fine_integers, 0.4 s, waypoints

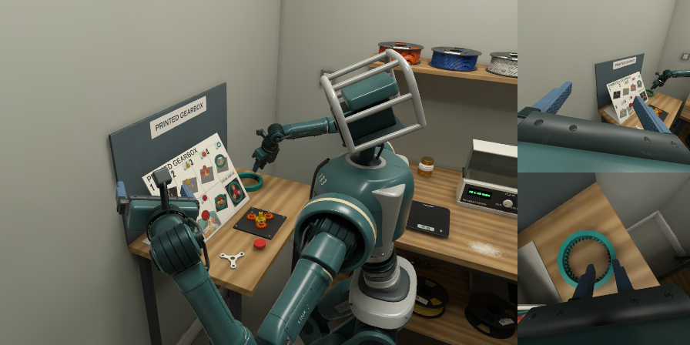R 506 -431 895, 41 -15 -90, -35 -94 0, 32. L 372 420 1272, 72 -69 -7, -68 -69 -24, 110. Base. Camera -56 929 1653, 34 -82 -47, -92 -39 3
50639,-43142,89537,29390,-5265,6704,3164,37178,42047,127155,18136,-10031,18682,11000,0,0,0

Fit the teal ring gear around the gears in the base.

52388,-45937,86882,29500,-4942,6634,3164,37189,42057,127144,18136,-10030,18680,11000,-10,5,0
